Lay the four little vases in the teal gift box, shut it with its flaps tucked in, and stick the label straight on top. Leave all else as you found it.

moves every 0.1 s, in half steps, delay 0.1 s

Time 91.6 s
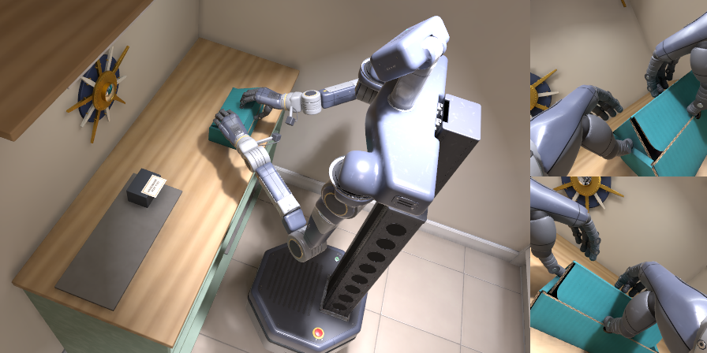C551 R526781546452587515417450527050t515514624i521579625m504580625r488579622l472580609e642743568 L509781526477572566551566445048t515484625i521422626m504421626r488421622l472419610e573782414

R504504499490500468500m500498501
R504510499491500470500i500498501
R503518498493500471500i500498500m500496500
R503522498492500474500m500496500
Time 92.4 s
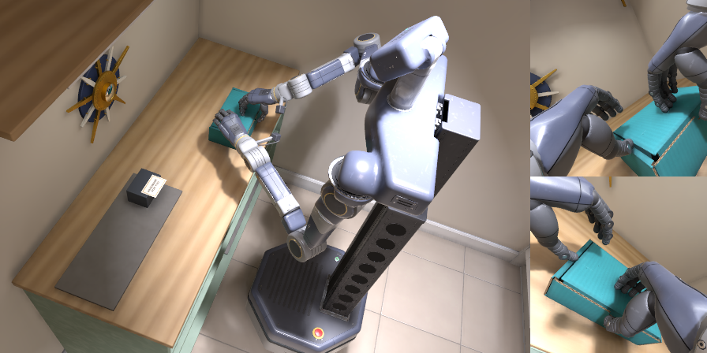C551 R528787545486599504406485529049t515515624i521578626m504579626r488579622l472581609e623724581 L508781526477572566551566445048t515485624i521422626m504421626r488421622l472419610e573782414

Lt500518499
Lt500516499
Rm501497500 Lt500515499
Lt500514499
Rm501497499 Lt500512500
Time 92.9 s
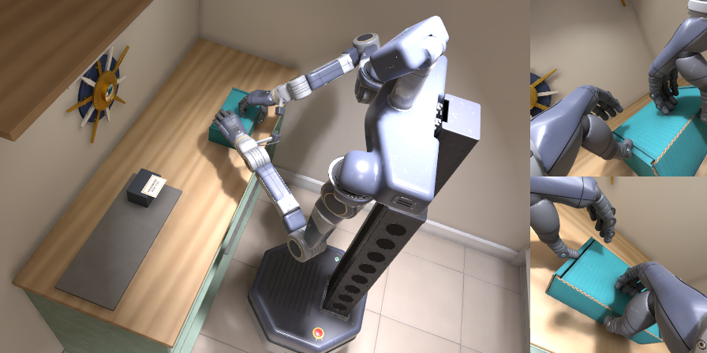C551 R528788545486599504406486529049t515515624i521578626m504579626r488579622l472581609e623725581 L508782526477572565551566445048t515485622i521422626m504421626r488421622l472419610e573782414

Lt500511500
Lt501510500
R502502499 L503510501499500498500
Rm499502501e512530489
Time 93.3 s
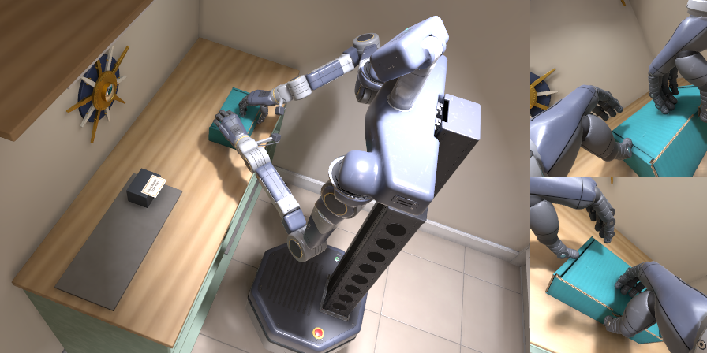C551 R528788545486599504406486529048t515515624i521579626m505576625r488579622l472581609e623725581 L509782526477572565551566445047t515484622i521422626m504421626r488421622l472419610e573782414

Re524558479
Ri501499500e527566472 L503510498
Rm500503501e523564470
Re518562466 Lt500510500
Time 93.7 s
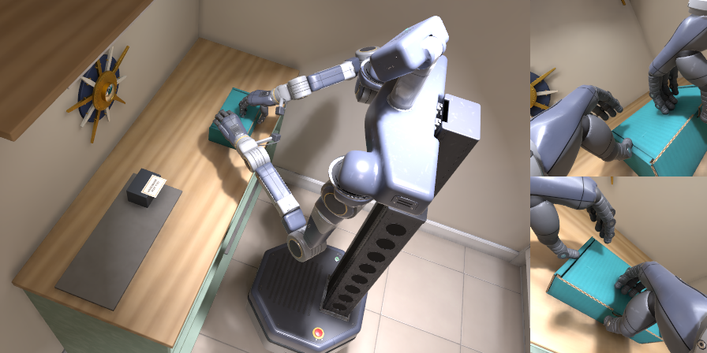C551 R528788545486599504405486529048t515515624i521579626m504577625r488579622l472581609e627734577 L509782526477572565551566445047t516484622i521422626m504421626r488421622l472419610e573782414

Re517562462 Lt500514500i500496500m500496500r500496500l500496500
R500492500i500499499m500503501e509540474 L497500492t501515500i500495500m500495500r500495500l500495500
R500480500m500504501 L490488482
R498462516502498499500i499500500m500501500 L485466467501502502500
